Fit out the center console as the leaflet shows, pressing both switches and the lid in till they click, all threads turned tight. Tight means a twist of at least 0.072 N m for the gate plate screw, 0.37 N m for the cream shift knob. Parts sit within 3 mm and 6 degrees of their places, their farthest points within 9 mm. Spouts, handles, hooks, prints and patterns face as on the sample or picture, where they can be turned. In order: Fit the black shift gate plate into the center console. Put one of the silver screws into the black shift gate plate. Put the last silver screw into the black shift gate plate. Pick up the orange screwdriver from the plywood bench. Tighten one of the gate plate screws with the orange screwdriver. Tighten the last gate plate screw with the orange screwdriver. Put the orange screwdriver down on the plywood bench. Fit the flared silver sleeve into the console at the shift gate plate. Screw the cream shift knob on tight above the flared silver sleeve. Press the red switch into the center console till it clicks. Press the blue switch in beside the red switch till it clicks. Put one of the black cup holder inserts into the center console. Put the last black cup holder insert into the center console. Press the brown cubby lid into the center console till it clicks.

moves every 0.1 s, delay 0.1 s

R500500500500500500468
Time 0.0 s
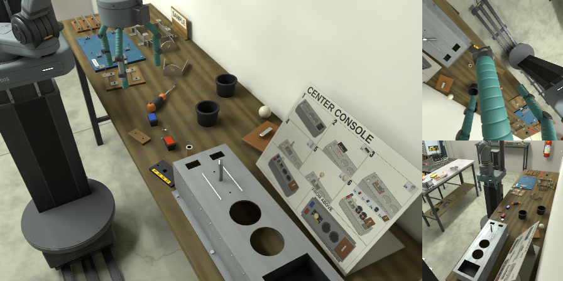C541 R451625459500600500413500451128e403559492

R501503500
R502509499500499500500
R504519497500498500500
R506530495500497500500
R508539495500496500500
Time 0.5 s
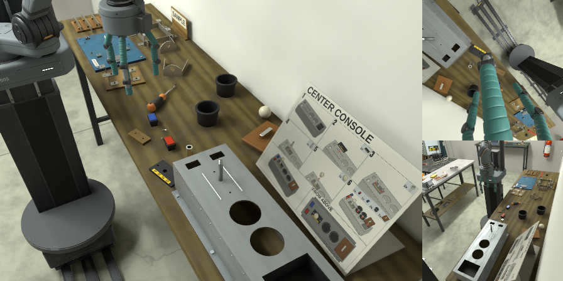C541 R452629458500600500414500450107e403559492

R509544494500495500500
R509546493500495499500
R509548493500495499500
R509547493499495499500
R510547493499495499500
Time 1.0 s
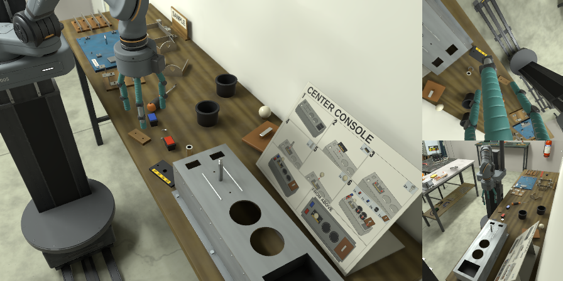C541 R457656455499600501419500442096e410565488

R510547493499496499500
R509547493500496499500
R509547493500496499500
R510548493499496499500
R509545493499496499500
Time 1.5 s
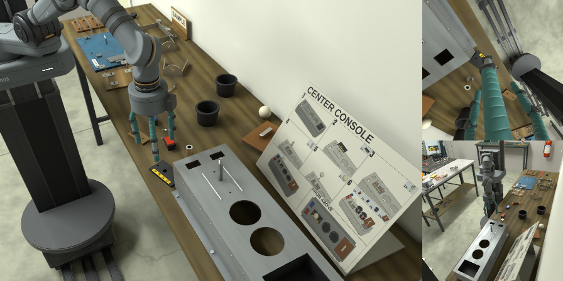C541 R462682451499600501424500435096e419578481

R508541494500496499500
R506532496500495499500
R503520498499496499500
R501510499499498499500
hold
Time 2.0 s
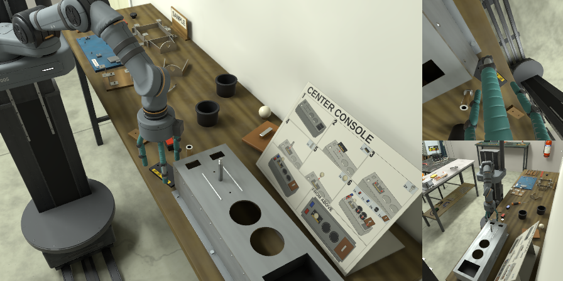C541 R465700449500600500429500430096e425591476

hold
hold
hold
R500503500500499500500
R500507500
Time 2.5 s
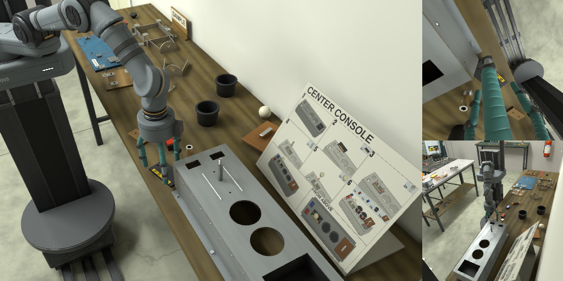C541 R465700449500600500429500430096e425592476

R501510500500499500500
R501511500
R500510500
R500507500500500500478
R500504499
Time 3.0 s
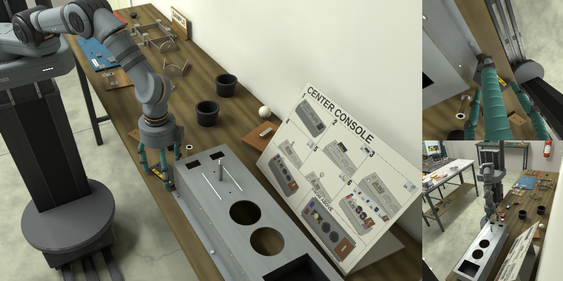C541 R465706449500600500430500429096e426595475

R500502500
R500501500
hold
hold
R500495500
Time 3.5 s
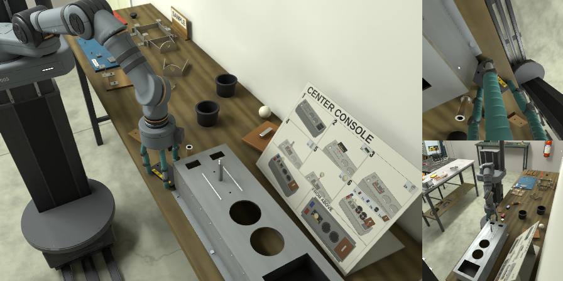C541 R465706449500600500430500429079e427596475

R500489501500501500493
R497481503500507500504e495487509
R494474507500514500500
R488468514500516501500
R483463518500515501500
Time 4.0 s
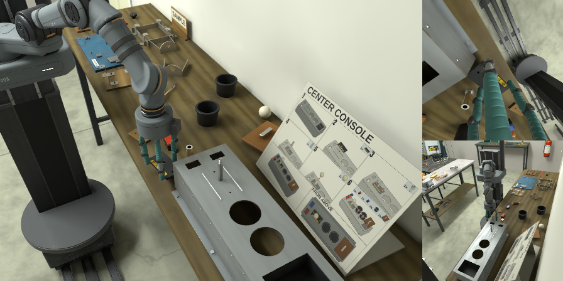C541 R463697451501600500421501439079e424590478

R481461520500513501500
R480461522500511501500
R480462522500511501500
R480462522501512501500
R480462522501514501500
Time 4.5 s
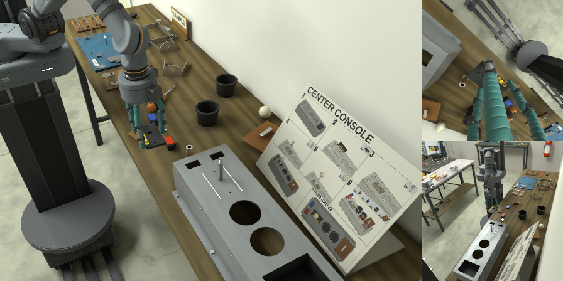C541 R453676463501600499408500460079e414570491

R481463521501515501500
R483466520501514501500
R485471517501512501500
R489479512501509501500
R493487507500506501500
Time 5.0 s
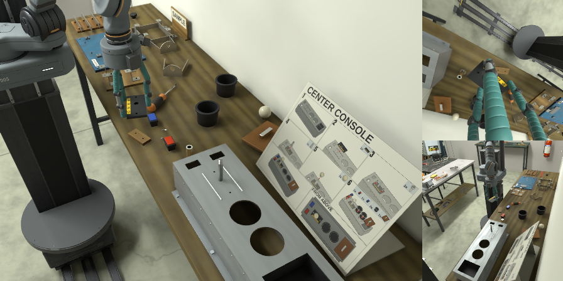C541 R443658473501600500401501484079e401557504

hold
hold
hold
R500499500
R500499500
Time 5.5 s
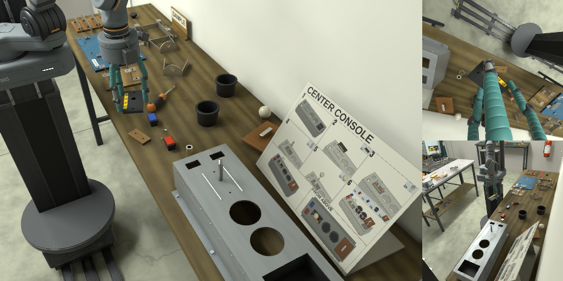C541 R442656474500600500401500487079e399556506

B502500502
B507500505
B512500509
B516500513
B521500517
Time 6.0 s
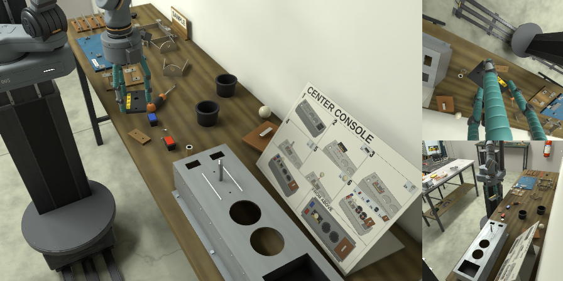C541 R445655473500600499401500485079e401556505

B526499520
B530498523
B534498526
B539497530
B544496533
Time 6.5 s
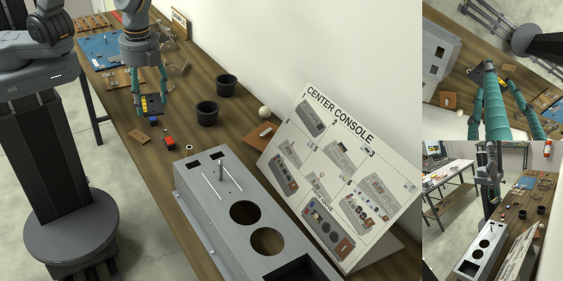C541 R458655469500600499403500477079e411556498

B547494535
B551492538
B555490540
B558488542
B561486544
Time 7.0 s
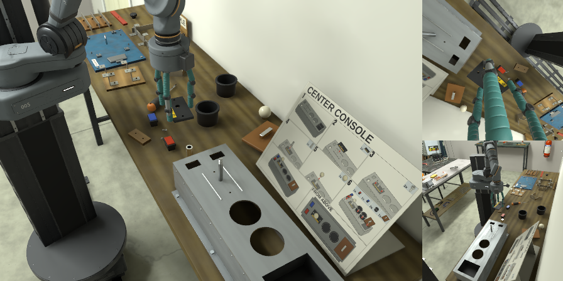C541 R477655463500600499407500463079e426556484

B562482546
R500500500501500500500 B564479548
B566477549
B566473549
B566470550
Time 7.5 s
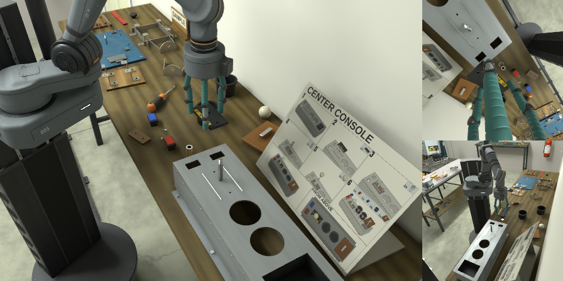C541 R499655454500600500415500447079e445556466

B565468550
B564465550
B562463550
B560461550
B558460549
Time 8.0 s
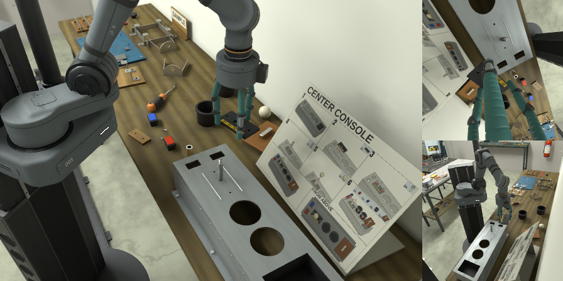C541 R518656444500600500427500432079e463556446

B555459548
B550458546
B547458545
B544459543
B539460540
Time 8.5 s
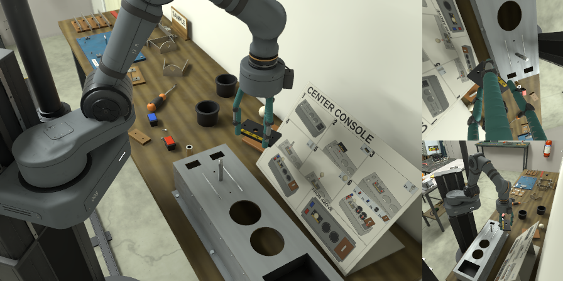C541 R530655435500600500441500420079e477556428

B535461538
B532463536
B528466533
R500500500 B524468530
B521471527
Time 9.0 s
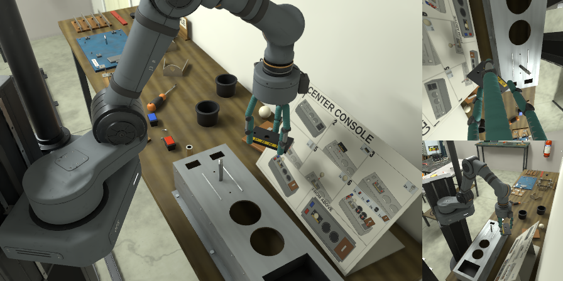C541 R537655428500600500452500412079e486556413

B518475524
B514478520
B512482517
B509486513
B504492509
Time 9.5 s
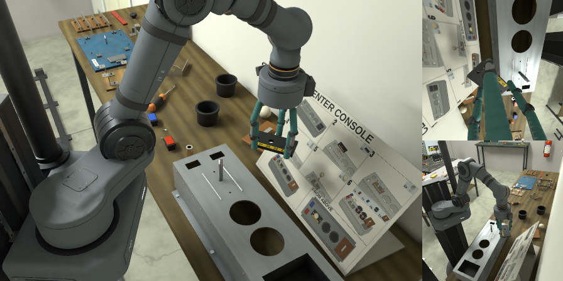C541 R539655424500600500460500408079e490556405

B502498506
hold
hold
hold
hold
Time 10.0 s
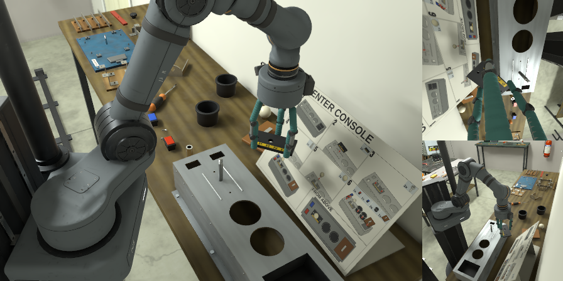C541 R539656425500600500461500408079e490556404

R495500499500503500500
R489500498500506500500
R479499496500509500500
R469498493500512500500
R461499491500515500500
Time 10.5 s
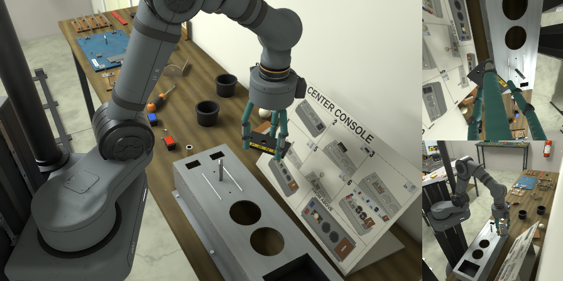C541 R532655424500600501451501413079e486554403

R456500491499516501500
R456501491499518501500
R459502491499521501500
R469503493499522501500
R480505496500521501500
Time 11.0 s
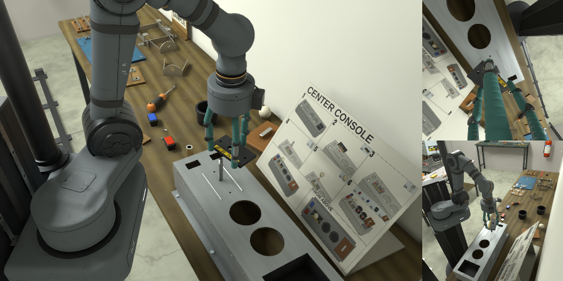C541 R510656418501600500424501435079e466549400

R490506498500515501500
R497505499500509500500
R500502500500504500500
R500500500
hold
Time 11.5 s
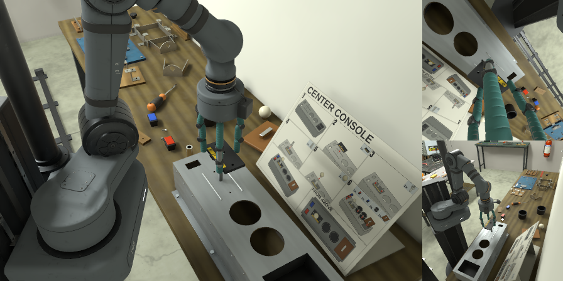C541 R506658418500600501412500452079e462549400

hold
R498504500
R497507501
R498508501
R498509501
R499509500
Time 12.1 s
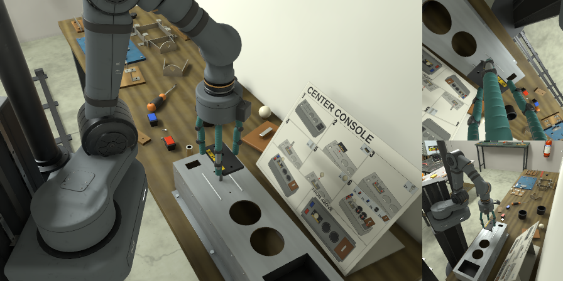C541 R505661418500600500412500452079e463549401

R500509500
R500509500
R500510500
R500514500
R500518500
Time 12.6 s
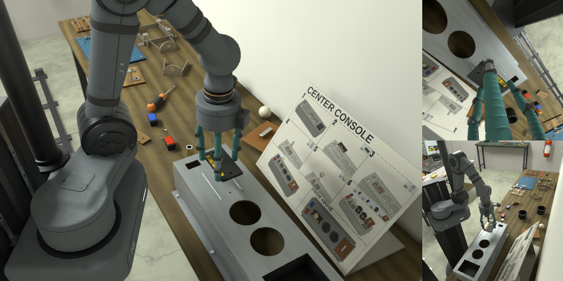C541 R505666418500600501412500452079e466550402

R500521500500500499500
R500521500
R500520500e511510508
R500519500e510511507
R499513500
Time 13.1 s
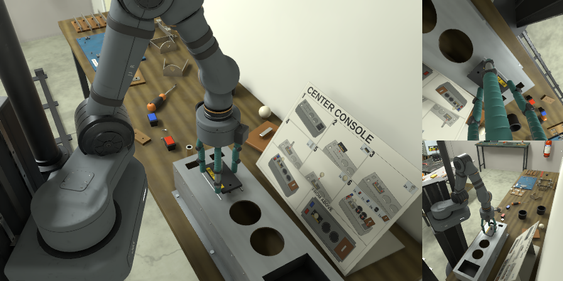C541 R505677418500600501412501452079e474554406

R500507499
hold
hold
R500500500
hold
hold
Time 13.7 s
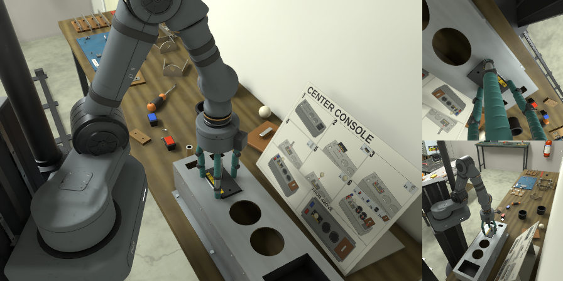C541 R505681418501600500412501452079e477556407

hold
R500500500500500500513
hold
hold
hold
hold
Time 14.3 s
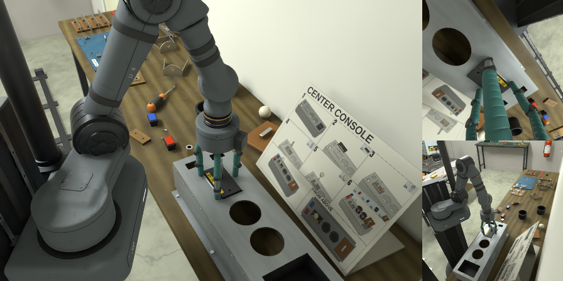C541 R505681418501600500412501452092e477556407

hold
R500495500
R501489500500502500500
R504482503500510500500
R508476506500518500460
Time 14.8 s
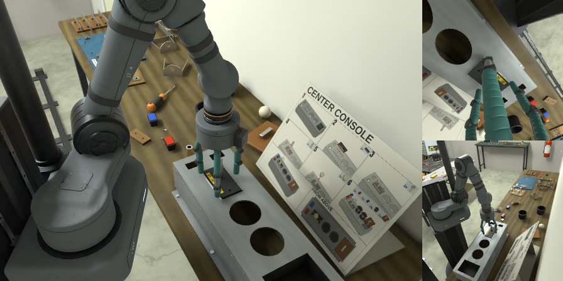C541 R505679418501600500412501453092e475555407

R514469510500520501460
R520462514500518501460
R523459516500516501460
R523459516500514500460
R523461517500517500466
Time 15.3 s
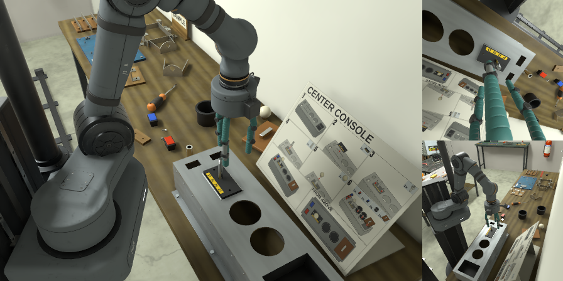C541 R514658425500600500401500487066e469552405

R524464517500522500500
R522476516500525501500
R520489513500526501500
R515506510500527500500
R510521508500526500500
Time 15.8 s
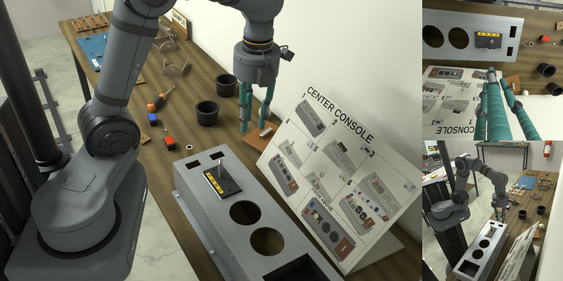C541 R526645433500600499405500531036e475553407

R506531505501523499500
R503535502501519499500
R500528500500513500500
R500517500500508500500
R500508500
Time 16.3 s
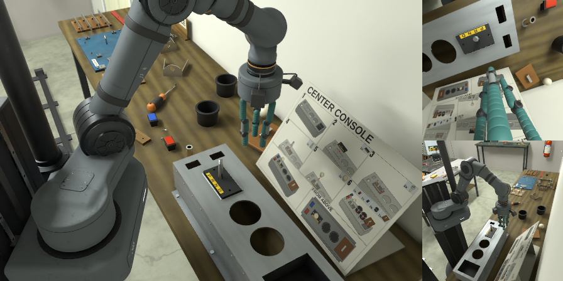C541 R528660435499600500422500563036e482558412

R500502500500501499500
hold
hold
R500500500 B499500501
B498502508
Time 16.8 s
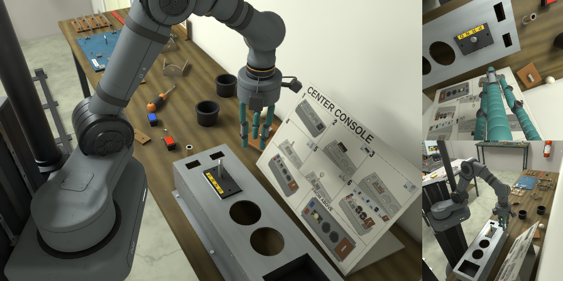C541 R528662435500600500423500564036e482559412

B497507521
B494512535
B491516548
B490520559
B490523567
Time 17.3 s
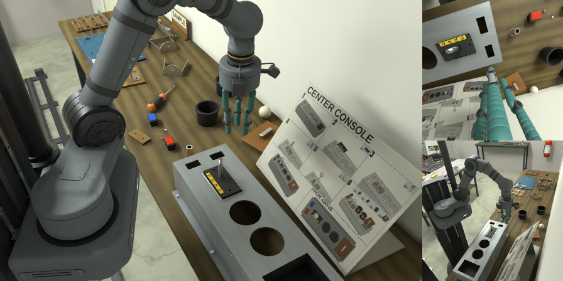C541 R515662453500600500416500554036e474559422

B490525570
B491525571
B493525569
B495523563
B497520554
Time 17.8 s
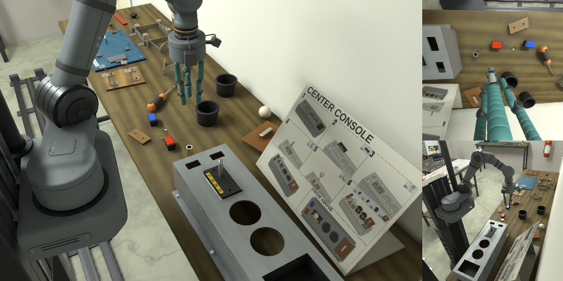C541 R481662487500600499405501530036e449559447

B499515543
B499511530
B499505515
hold
hold
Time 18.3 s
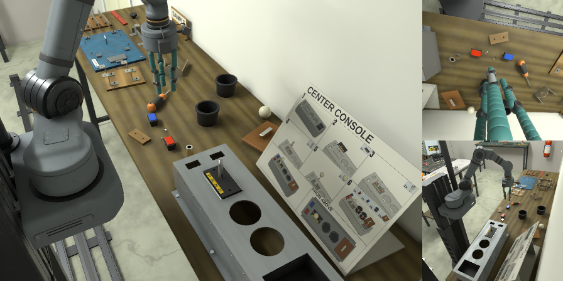C541 R463662500501600499402501518036e434559458

hold
hold
hold
hold
hold
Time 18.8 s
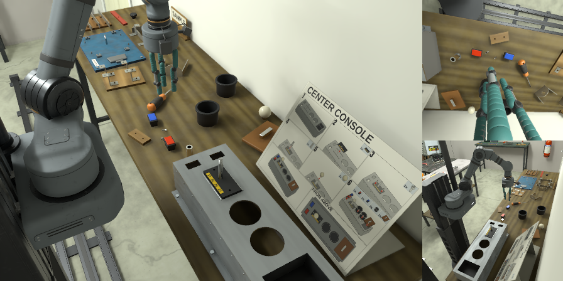C541 R464662499500600500402500519036e435559457

R500507501500501500500
R499515502
R499528504500502500500
R500540506500503500500
R500548506500504500500
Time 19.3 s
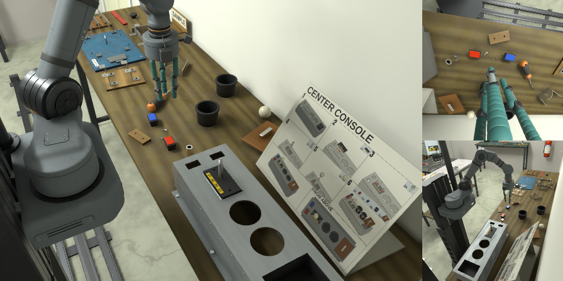C541 R464671501500600500402500521036e436562460

R499551507501504500500
R499549506501504500500
R499544505501505500500
R500532504501505499500
R500520502501504499500
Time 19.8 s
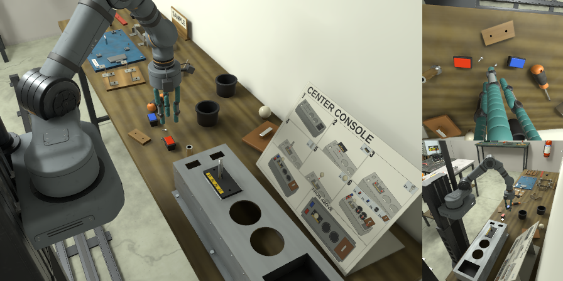C541 R463697504499600499404500529036e443576472

R500509501
hold
hold
hold
R499500499500500500486
R499502498500499500500
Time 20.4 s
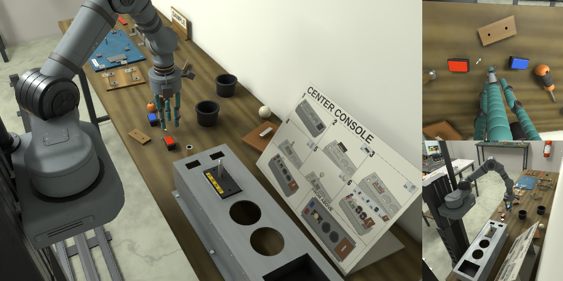C541 R464700504500600500405500532036e444579474

R498504497
R498504497500499500500
R498504497500499500500
R498505497499498500500
R499505498
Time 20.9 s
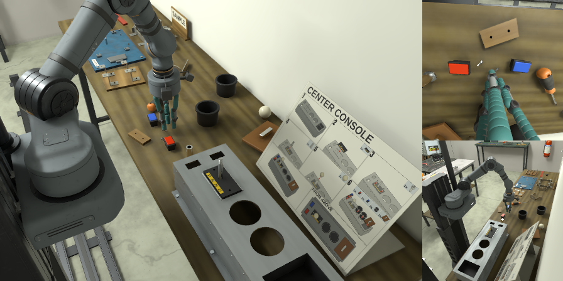C541 R463702503500600500405500530022e444580474

R500505499
R500505500
R499505500
R500505500
R500504500
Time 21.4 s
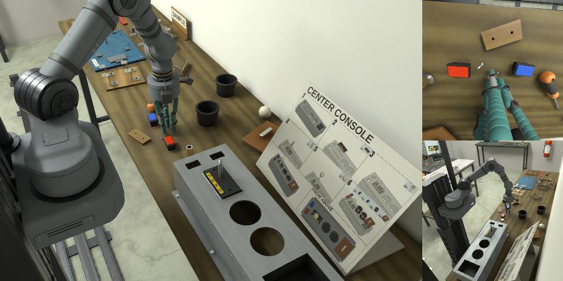C541 R462704502500600499404500529022e444582475

R500503500
R500502500
R500502500
R500502500
R500502500
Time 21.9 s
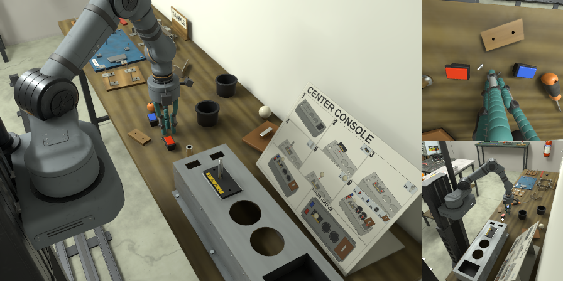C541 R462706502500600499404500529022e445583476

R500500500
hold
hold
hold
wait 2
R501501500501500500486
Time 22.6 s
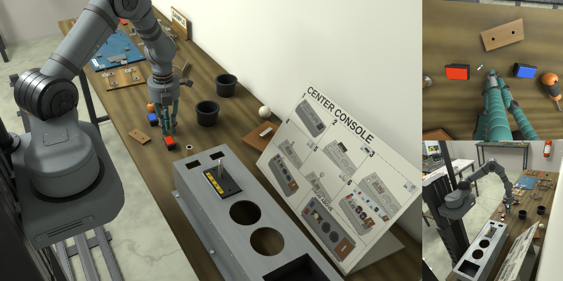C541 R462706502500600499404500529022e445583476

hold
hold
hold
hold
hold
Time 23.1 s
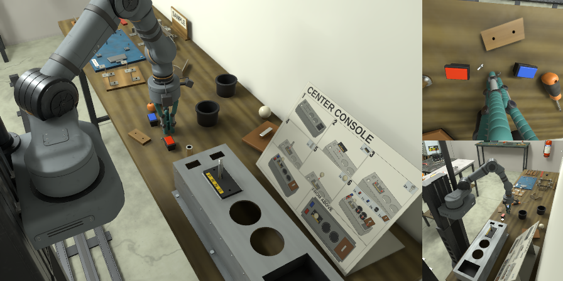C541 R462707502500600500404500529011e445583475

hold
hold
R500493500
R500485500500499501500
R499473499498495505500
R499466497495489510500
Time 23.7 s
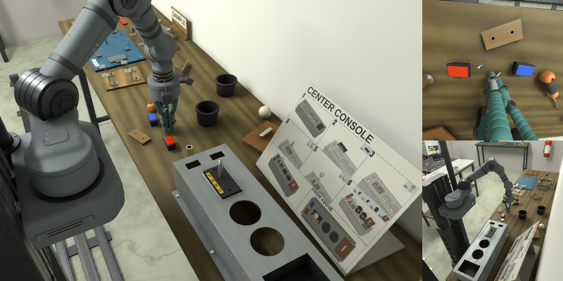C541 R462703502500600500404499528011e444581474

R502466487497483515500
R504470475500481518500
R506475463504482518500
R507479454508484517500
R508483450511487515500
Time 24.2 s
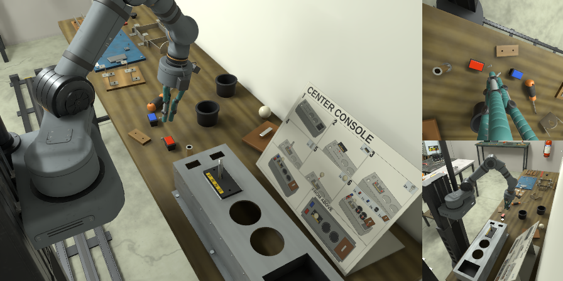C541 R464687492475597495403475500011e456571466

R510485449512489513500
R510486449516489512500
R510486450520488511500
R510487452523489508500
R510487453526491505500e529501446
